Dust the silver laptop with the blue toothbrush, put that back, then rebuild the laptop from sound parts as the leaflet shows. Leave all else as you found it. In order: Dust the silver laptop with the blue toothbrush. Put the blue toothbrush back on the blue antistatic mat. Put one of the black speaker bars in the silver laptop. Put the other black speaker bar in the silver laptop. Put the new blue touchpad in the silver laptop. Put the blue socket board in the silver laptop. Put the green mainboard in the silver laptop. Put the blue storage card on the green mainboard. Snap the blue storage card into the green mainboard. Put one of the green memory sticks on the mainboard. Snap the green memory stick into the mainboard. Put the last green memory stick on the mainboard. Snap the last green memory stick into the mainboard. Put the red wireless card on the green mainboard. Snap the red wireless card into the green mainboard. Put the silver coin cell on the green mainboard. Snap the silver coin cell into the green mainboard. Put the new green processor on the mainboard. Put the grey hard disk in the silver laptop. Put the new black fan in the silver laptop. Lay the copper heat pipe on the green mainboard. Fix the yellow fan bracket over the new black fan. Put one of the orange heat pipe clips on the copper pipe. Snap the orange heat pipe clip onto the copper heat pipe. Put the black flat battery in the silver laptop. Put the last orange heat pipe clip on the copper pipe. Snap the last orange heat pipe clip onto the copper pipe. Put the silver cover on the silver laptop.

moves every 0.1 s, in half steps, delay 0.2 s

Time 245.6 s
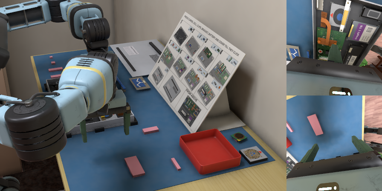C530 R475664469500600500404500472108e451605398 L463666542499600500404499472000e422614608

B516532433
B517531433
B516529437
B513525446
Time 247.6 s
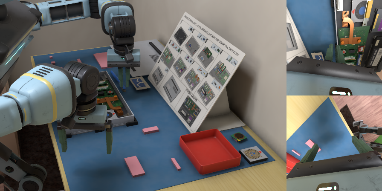C530 R463664454500600500400500507108e415605395 L484667555500600500400500496009e457615625

L533502636502488500503
L536504638502486500500
L541502635500488500500
L543502634500488500500
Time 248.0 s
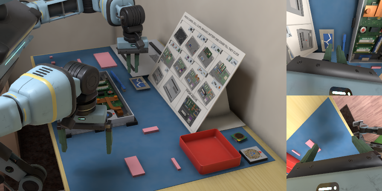C530 R463664454500600500400500507108e415605395 L492667588500600500401500486015e442617647

L546504632502488500505e467498530
L548504633502488500500e480496518
L552502631500488498500e490498510
L552500631500488498500
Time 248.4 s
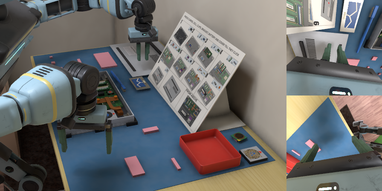C530 R463664454500600500400500507108e415605395 L502668617499600500403499477020e435617654

L551500629502490498504
L546502620502490500500
L541504605502490500500
L533508576
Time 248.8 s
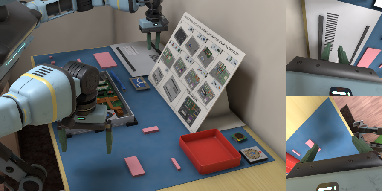C530 R463664454500600500400500507108e415606395 L513668644499600499405499469024e437618653

L523512548502496498500
L512520523
L505524507
L502518498
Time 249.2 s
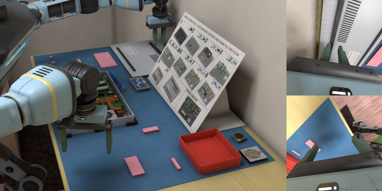C530 R463664454500600500400500507108e415606395 L518671656499600499406499466024e441619648

hold
hold
hold
L505508497
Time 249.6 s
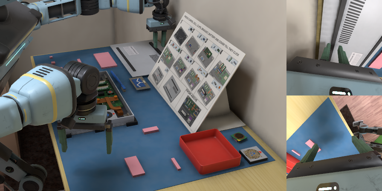C530 R463664454500600500400500507108e415606395 L518673656500600500406500466024e441620648

L507518495
L508528493
L505534495
L502530498
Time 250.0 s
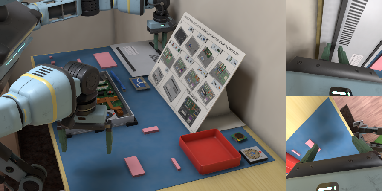C530 R463664454500600500400500507108e415606395 L519677655500600500406500466024e443621647

L502520500500500498475
hold
L500502500
hold
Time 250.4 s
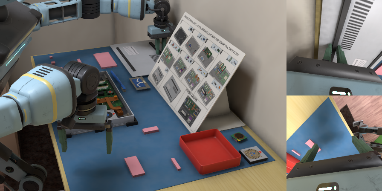C530 R463664454500600500400500507108e415606395 L520681655500600500406500466013e443623647

L500500500
L500488500
L500472500
L498446500
L491432496
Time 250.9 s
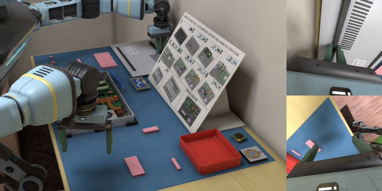C530 R464664454500600500400500507108e415606395 L520680655501600500406501466013e443623647

L472444488
L451468480
L430488473498500502500e435492556
L415496466e427498556
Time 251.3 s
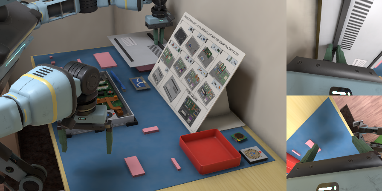C530 R464664454500600500400500507108e415606395 L514668652501600501406501466013e436618653

L402500459e419502555
L393500455e414504549
L384500451e411504545
L377498446
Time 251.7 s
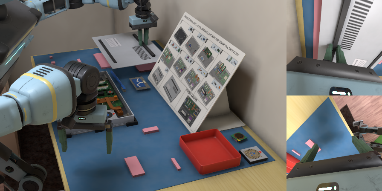C530 R463664454500600500400500507108e415605395 L497667646501600501406502466013e424618662

L375500435
L384500419
L402502400
L427504380
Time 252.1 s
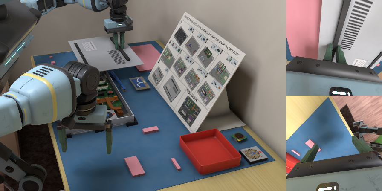C530 R463664454500600500400500507108e415605395 L469667631502600501406502466013e402619671

L452504369
L474504360e594490469
L489504359e617484449
L495504356e626482434
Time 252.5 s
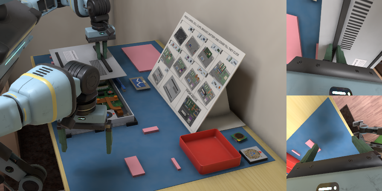C530 R463664454500600500400500507108e415605395 L457668605501600501406501465013e412619668

L497506356
L498504354
L497504358
L498504375e590492394
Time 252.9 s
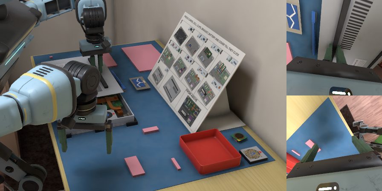C530 R463664454500600500400500507108e415605395 L456669575501600501406501465013e439616650

L499504400e564490411
L498502432
L496500458
L500498482
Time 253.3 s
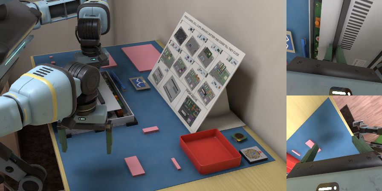C530 R463664454500600500400500507108e415605395 L455670554500600501406501466013e453615631

hold
hold
L511502504
L527506508500500502500
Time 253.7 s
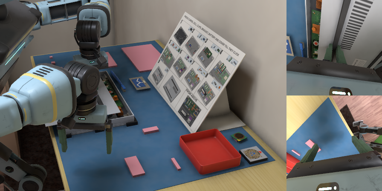C530 R463664454500600500400500507108e415605395 L455670552500600500406501466013e455615629

L544508515
L551510519500502502500
L540512514
L521514506
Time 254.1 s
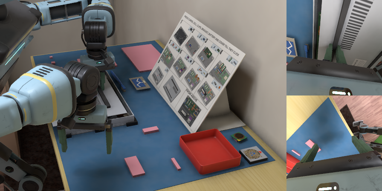C530 R463664454500600500400500507108e415605395 L463672554499600500406499466013e454617631

L508510502
L502506500
L498504500
L494504499
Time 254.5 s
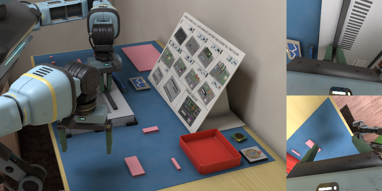C530 R463664454500600500400500507108e415605395 L466674555499600500406499466013e453618632

hold
L498504500
hold
L500502500
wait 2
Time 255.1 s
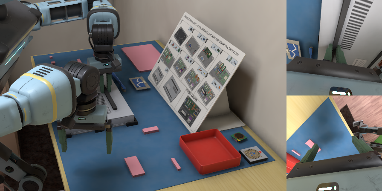C530 R463664454500600500400500507108e415605395 L466674555499600500406499467013e453618631

L500506500
L500510500
L500514500
L500518500
L500520500
L500522500
L500524500
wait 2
L500516500
L500510500
L500502500
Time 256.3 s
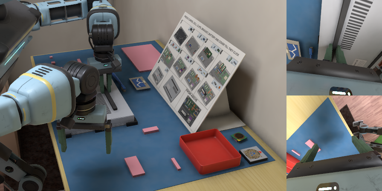C530 R463664454500600500400500507108e415605395 L466675555499600500406500467013e453619631

L500496500
L500494500
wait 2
L500496500500500500510
L500496500500500500505
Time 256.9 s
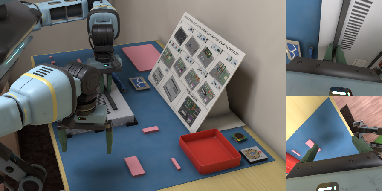C530 R463664454500600500400500507108e415605395 L466675555500600500406500467013e453619631

hold
hold
L500494500500500500508
L500480500
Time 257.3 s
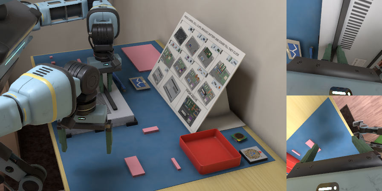C530 R463664454500600500400500507108e415605395 L466674555500600500406500467018e453618631

L496462507500500500517e494474507
L492448519
L483446541500500502518
L473456572
